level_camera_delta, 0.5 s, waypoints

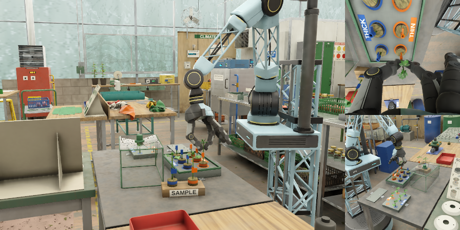R 126 330 1213, 14 98 -16, 95 -9 30, 2, tips 0 -14 176, 30 111 168, 0 11 179, -30 106 171. Base. Camera 451, 0 16 99, 100 1 0

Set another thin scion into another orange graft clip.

R500483500500500499525t500487500i500509494m500513500r500516488 B500500500
